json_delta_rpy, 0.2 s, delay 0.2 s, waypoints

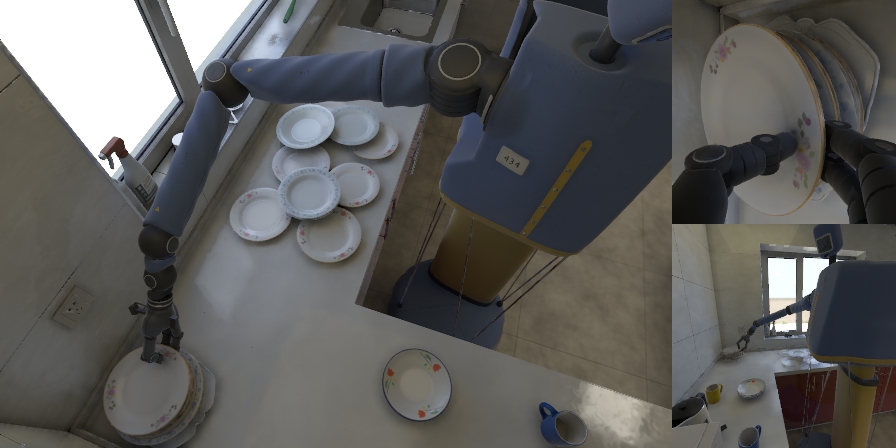R 891 -616 117, 60 17 -79, -76 -21 -62, 2, tips 0 1 169, 15 26 179, -15 26 179. Base. Camera 832 -54 1253, -42 -30 -86, -55 84 -2

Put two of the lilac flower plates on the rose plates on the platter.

{"arm": {"position": {"x": 0.5, "y": 0.6, "z": -0.6}, "rotation": {"roll": 0.1, "pitch": 0.2, "yaw": 0.0}, "grip": 0.00, "thumb": {"thumb_x": 0.0, "thumb_y": 7.7, "thumb_z": -2.8}, "index": {"index_x": 0.0, "index_y": -25.3, "index_z": -10.9}, "middle": {"middle_x": 0.0, "middle_y": -26.0, "middle_z": -11.0}}}
